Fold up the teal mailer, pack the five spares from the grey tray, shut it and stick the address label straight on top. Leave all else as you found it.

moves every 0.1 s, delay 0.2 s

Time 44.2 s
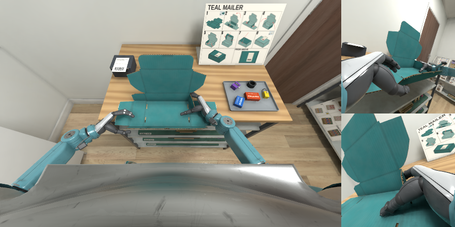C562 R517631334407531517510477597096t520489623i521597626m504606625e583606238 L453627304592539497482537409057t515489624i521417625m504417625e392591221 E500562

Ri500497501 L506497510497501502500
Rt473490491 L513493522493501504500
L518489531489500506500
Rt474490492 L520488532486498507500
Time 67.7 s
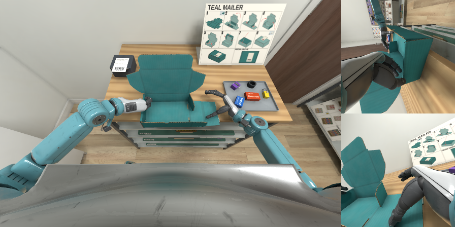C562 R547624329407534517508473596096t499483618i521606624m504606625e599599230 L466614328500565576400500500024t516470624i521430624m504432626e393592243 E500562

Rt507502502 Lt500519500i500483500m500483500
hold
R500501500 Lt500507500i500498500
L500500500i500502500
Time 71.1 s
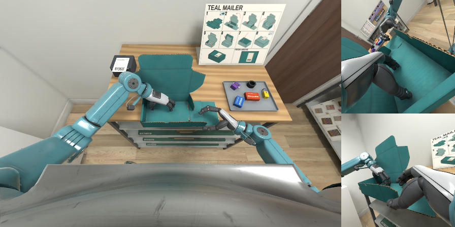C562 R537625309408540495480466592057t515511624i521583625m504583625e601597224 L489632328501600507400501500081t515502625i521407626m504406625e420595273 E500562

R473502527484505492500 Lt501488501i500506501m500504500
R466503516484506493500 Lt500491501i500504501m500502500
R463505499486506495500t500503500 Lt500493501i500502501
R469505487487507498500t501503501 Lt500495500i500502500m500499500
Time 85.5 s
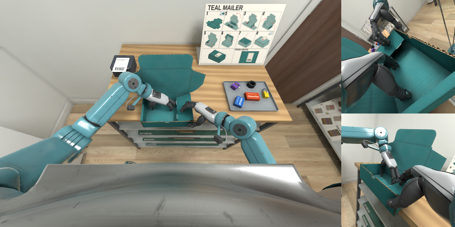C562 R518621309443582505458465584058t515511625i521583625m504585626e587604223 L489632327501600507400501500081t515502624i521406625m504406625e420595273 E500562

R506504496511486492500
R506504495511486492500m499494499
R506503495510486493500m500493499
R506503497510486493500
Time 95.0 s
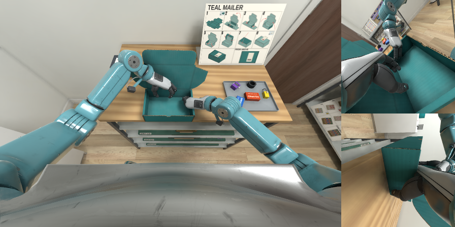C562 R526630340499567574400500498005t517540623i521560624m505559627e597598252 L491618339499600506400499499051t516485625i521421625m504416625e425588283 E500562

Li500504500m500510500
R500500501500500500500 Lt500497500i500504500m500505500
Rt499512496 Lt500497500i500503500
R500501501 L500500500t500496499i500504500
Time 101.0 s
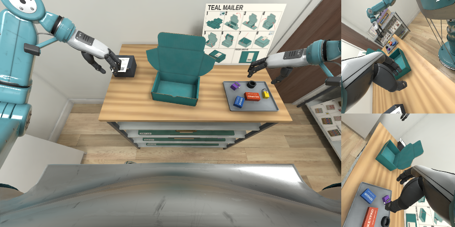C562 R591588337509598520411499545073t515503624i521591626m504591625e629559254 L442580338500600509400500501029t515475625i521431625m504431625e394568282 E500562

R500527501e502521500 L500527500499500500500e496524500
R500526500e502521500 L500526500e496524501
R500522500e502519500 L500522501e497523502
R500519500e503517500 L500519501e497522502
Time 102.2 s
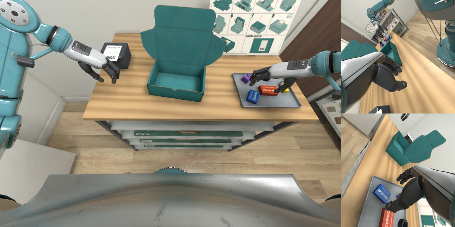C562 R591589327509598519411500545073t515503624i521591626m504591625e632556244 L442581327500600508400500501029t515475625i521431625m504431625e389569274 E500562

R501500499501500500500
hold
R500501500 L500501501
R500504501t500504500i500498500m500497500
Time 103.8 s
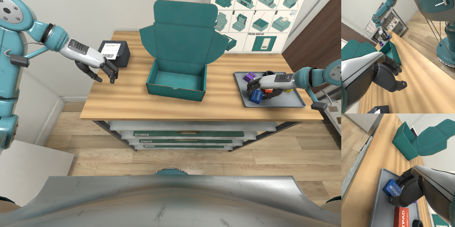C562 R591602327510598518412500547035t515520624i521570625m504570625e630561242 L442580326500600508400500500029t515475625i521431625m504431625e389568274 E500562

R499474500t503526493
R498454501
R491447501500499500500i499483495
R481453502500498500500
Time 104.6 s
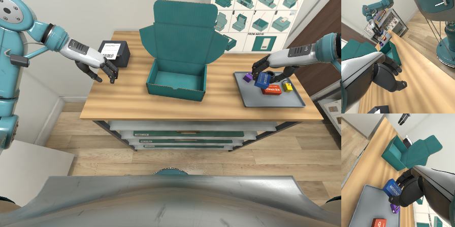C562 R580578328509598519409501542034t515521624i521570626m504570625e630557252 L442580326500600508400500500029t515475625i521431625m504431625e389568274 E500562

R444502505500491501500
R445502505500491500500
R445502507500492500500
R445502508500494501500
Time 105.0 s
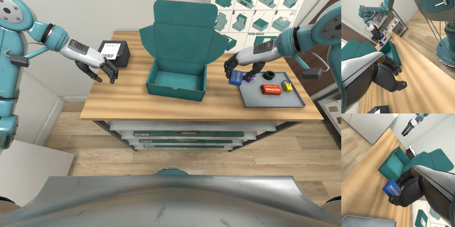C562 R556578330507598520404501529034t515521624i521570626m504570625e619564268 L442579326500600508400499500029t515475625i521431625m504431625e389568274 E500562

R445502509500496501500
R445502509500497500500
R445502510501497500500
R448505509501497501500
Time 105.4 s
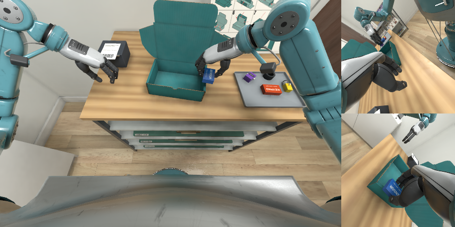C562 R532579334505598520402501521034t515521624i521570626m504570625e603568283 L442579326500600508400499500029t515475625i521431625m504431625e389568274 E500562

R458516507
R470529506500499501500
R485539503
R496543501
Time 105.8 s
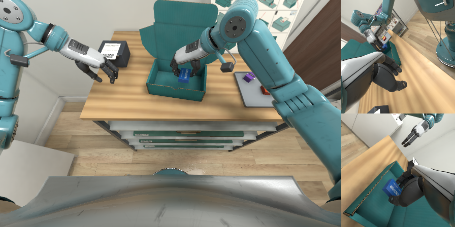C562 R512584337504598520402501518034t515521624i521570626m504570625e587569292 L442580326500600508400500500029t515475625i521431625m504431625e389568274 E500562

R501537500
R501527500
R500514499
R501505500m501490497
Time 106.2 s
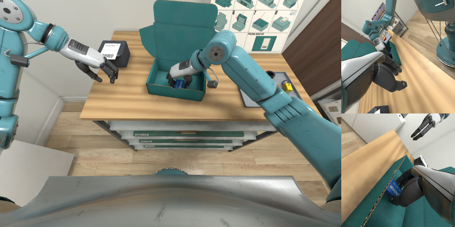C562 R509600338504598520402500518034t515521624i521570626m504570625e585577288 L442579326500600508400500500029t515475625i521431625m504431625e389568274 E500562

R501501500
hold
Rt502519496i499488497m500493498
Rt500505499i500497499m500498499
Rt500499500i500501500m500501500
Rt500499500i500501500m500501500
Rt500498500i500502500m500502500
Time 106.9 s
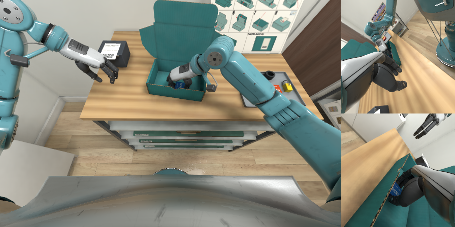C562 R509603338504598520402500518035t515521624i521570626m504570625e586578287 L442580326500600508400500500029t515475625i521431625m504431625e389568274 E500562

Rt500498500i500502500m500502500 L500500500501500500500
Rt500494500i500507500m500507500
Rt500492500i500510500m500510500
Rt500494500i500511500m500508500
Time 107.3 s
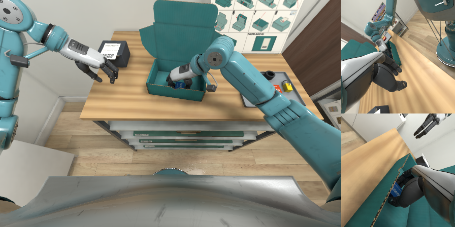C562 R509603338504598520402500518040t515518624i521573626m504573625e586578287 L442580326500600509400500500029t515475625i521431625m504431625e389568273 E500562

Rt500497500i500508499
Ri500503500
Ri500499500
R499494500i500497500
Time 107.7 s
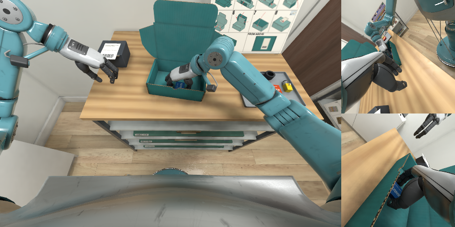C562 R509603338504598520402500518057t515511624i521584625m504582625e586578287 L442580326500600509400500500029t515475625i521431625m504431625e389568273 E500562

R499475500
R502457500
R511452498
R522459496
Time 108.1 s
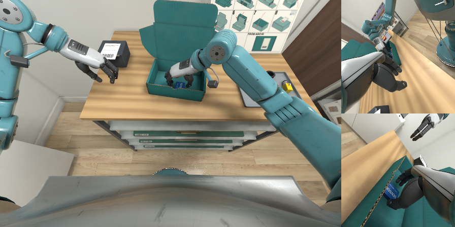C562 R509596338504598520402500518056t515511624i521582625m504582625e585577288 L442580326500600509400500500029t515475625i521431625m504431625e389568273 E500562

R537475494
R548488492500499500500
R553494490
R553495491
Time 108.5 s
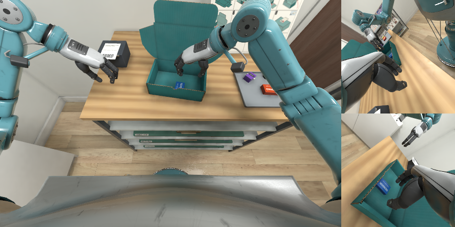C562 R521581336504598520402500518056t515511624i521582625m504582625e592569290 L442580326500600509400500500029t515475625i521431625m504431625e389568273 E500562

R553497493
R553499496
R553502500499499499500
R553504503
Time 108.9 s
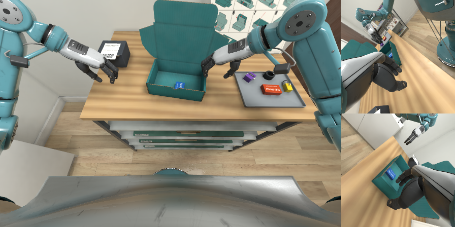C562 R544579332503598521401500517056t515511624i521582625m504582625e608567279 L442580326500600509400500500029t515475625i521431625m504431625e389568273 E500562

R554505505
R554505505
R553506505
R553506505
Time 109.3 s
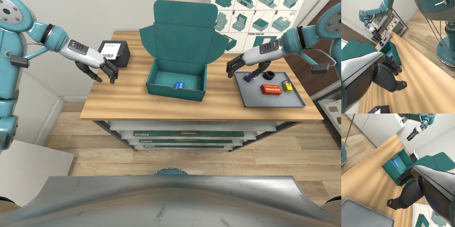C562 R568581334503598520401500516056t515511624i521582625m504582625e619564268 L442580326500600509400500500029t515475625i521431625m504431625e389568273 E500562

R553506506500499499500
R553506506
R553505506
R553505505
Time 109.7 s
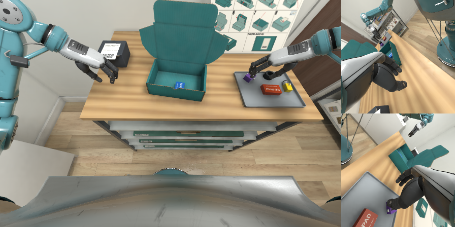C562 R590583336503598520401500515056t515511624i521582625m504582625e625560262 L442580326500600509400500500029t515475625i521431625m504431625e389568273 E500562

R553505505
R553506506500500499500
R553506506
R548505505
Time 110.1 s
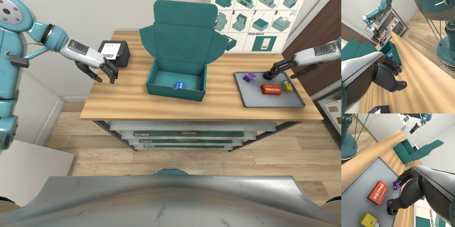C562 R614585338503598520401500515056t515511624i521582625m504582625e626557262 L442580326500600509400500500029t515475625i521431625m504431625e389568273 E500562

R528503503500500499500
hold
R501500501
hold
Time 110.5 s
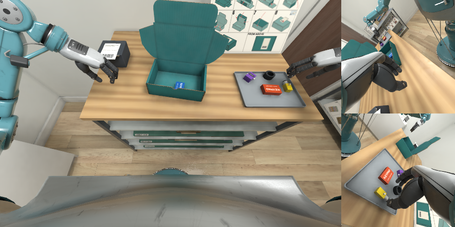C562 R629587340502598521401499514056t515511624i521582625m504582625e623553269 L442580326500600509400500500029t515475625i521431625m504431625e389568273 E500562

hold
R500519501t500503500i500497500m500496500
R501536502t500509500i500491500m500491500
R501537502t500512500i500488500m500488500
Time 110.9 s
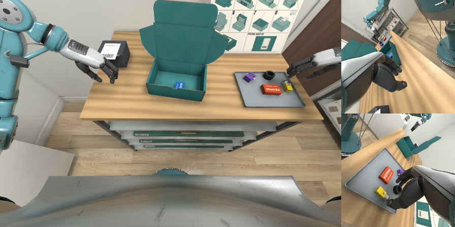C562 R630588340503598521401500514056t515511624i521582625m504582625e623552269 L442580326500600509400500500029t515475625i521431625m504431625e389568273 E500562

R501527501t500511500i500488500m500488500
R501514500t500510500i500488500m500488500
Rt500510500i500488500m500487500
R500501500t500510500i500492500m500494500
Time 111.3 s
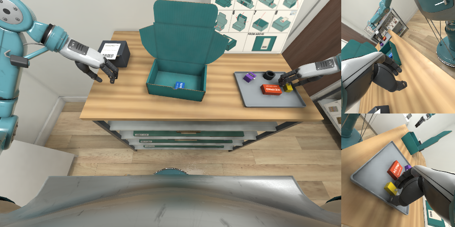C562 R630602341503598520401500514031t515523624i521569625m504569626e621557270 L442580326500600509400500500029t515475625i521431625m504431625e389568273 E500562

Rt500509500i500495500m500495500
Rt501504499i500497499m500498499
Rt502514495i499490496m500494497
Rt503522491i499484493m500491495
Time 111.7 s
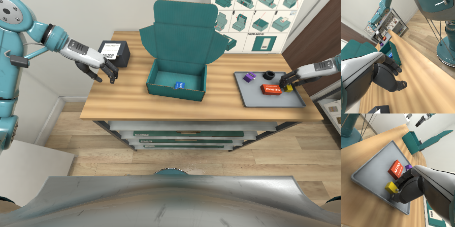C562 R630602341503598521401500514018t514529625i521562626m504561626e621557270 L442580326500600509400500500029t515475625i521431625m504431625e389568273 E500562

Rt503523491i499485494
Rt503524491i499485494
R500496500m501493497
R500476501i499484494
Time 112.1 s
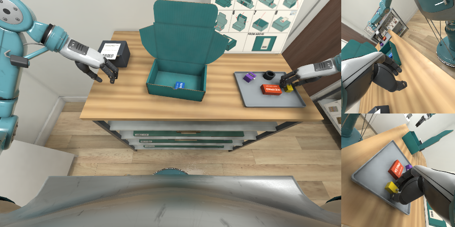C562 R630602341503598520401500514015t515530624i521561625m503559625e621557270 L442580326500600509400500500029t515475625i521431625m504431625e389568273 E500562

R498454501
R491446499
R482451498
R467468497
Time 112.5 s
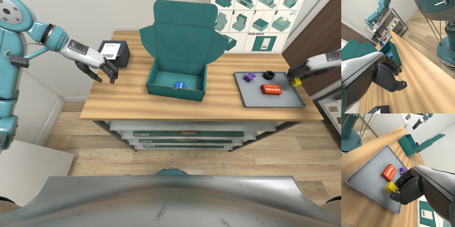C562 R629589341503598521401500514015t515530624i521561625m504560625e622554270 L442580326500600509400500500029t515475625i521431625m504431625e389568273 E500562

R453485495e506508485
R446496494500501501500e505511486
R444500494e502511489
R443501494
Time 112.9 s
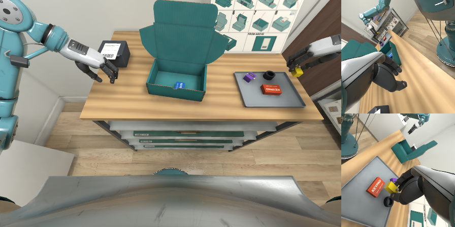C562 R614577339504598521401501515015t515530624i522561625m504560625e625554266 L442580326500600509400500500029t515475625i521431625m504431625e389568273 E500562

R443502494
R443502495
R443502495
R443501495500501501500
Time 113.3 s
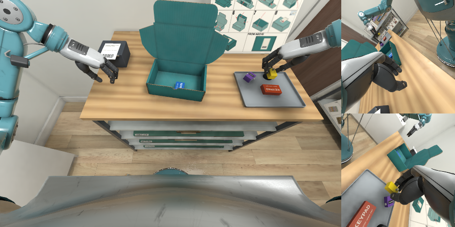C562 R589578337504598521401501516015t515530624i522561625m504560625e624558263 L442580326500600509400500500029t515475625i521431625m504431625e389568273 E500562

R443501494
R444501495
R444501496
R444501500
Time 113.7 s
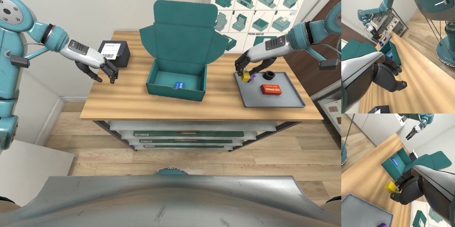C562 R565578334504598520401501517015t515530624i522561625m504560625e619563269 L442580326500600509400500500029t515475625i521431625m504431625e389568273 E500562

R444501504
R445501511
R447501516
R447502519
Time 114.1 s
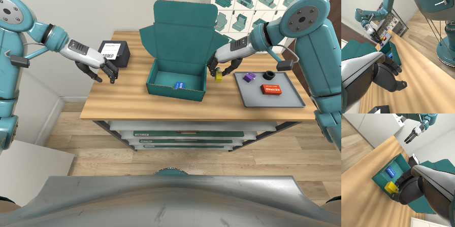C562 R541579335504598520401501517015t515530624i522561625m504560625e608567280 L442580326500600509400500500029t515475625i521431625m504431625e389568273 E500562

R448502520
R448502520
R450504520500501500500
R458514517
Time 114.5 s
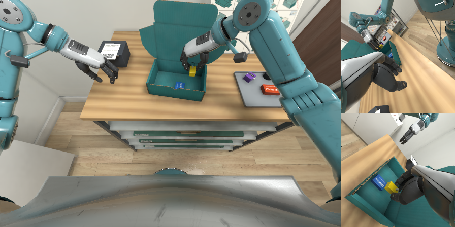C562 R518580343504598520401501517015t515530624i522561625m504560625e590567292 L442580326500600509400499500029t515475625i521431625m504431625e389568273 E500562

R469527513
R484539507501500501500
R496543502
R501539500
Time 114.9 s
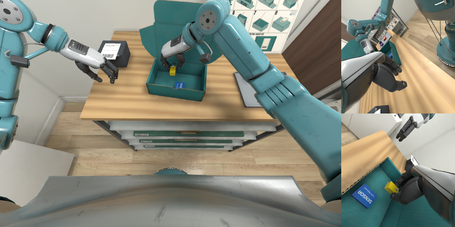C562 R501588349504598520402501517015t515530624i522561625m504560625e575567297 L442580326500600509400500500029t515475625i521431625m504431625e389568273 E500562

R501529500
R501516500
R501506500
hold
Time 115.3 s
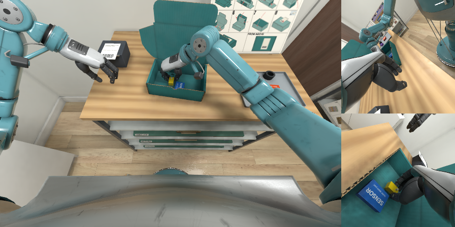C562 R501602349504598520402500517015t515530624i522561625m504560625e574574293 L442580326500600509400500500029t515475625i521431625m504431625e389568273 E500562

hold
Rt502518494i499488495m500495498
Rt501506499i500496499m500498500
Rt500499500i500501500m500501500
Rt500499500i500501500m500501500
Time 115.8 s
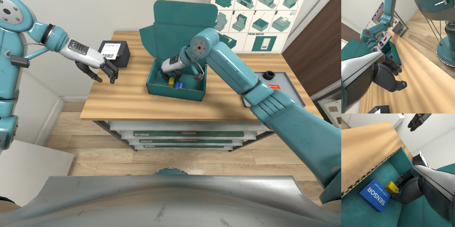C562 R501603349504598520402500517016t515530624i522561625m504560625e574575293 L442580326500600509400500500029t515475625i521431625m504431625e389568273 E500562

Rt500499500i500502500m500502500
Rt500498500i500502500m500503500
Rt500495500i500506500m500508500
Rt500489500i500511500m500513500
Rt500485500i500516500m500516500
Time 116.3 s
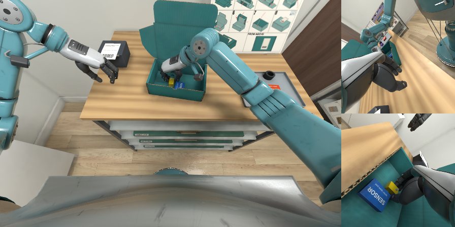C562 R501603349504598520402500517021t515527624i522564625m504562625e574575293 L442580326500600509400500500029t515475625i521431625m504431625e389568273 E500562

Rt500483500i499518500m500517500
Rt501483500i499517500m500517500
Rt501489500
Ri500506500
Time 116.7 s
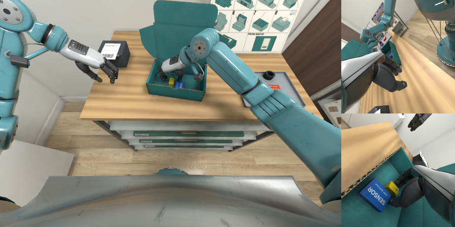C562 R501603349504598520402500517051t515513624i522579625m504579625e575575293 L442580326500600509400500500029t515475625i521431625m504431625e389568273 E500562

Rt500499500
R500496500
R500477500
R501457500
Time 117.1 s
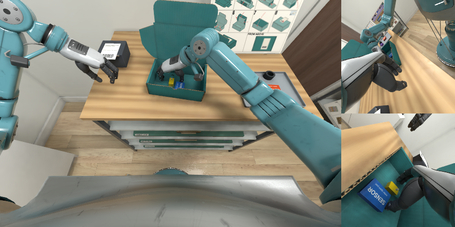C562 R501603349504598520402500517073t515502624i521590625m504590625e575575293 L442580326500600509400500500029t515475625i521431625m504431625e389568273 E500562

R507452498500503500500
R516460494500507501500
R528475490499513502500
R537489486499517502500
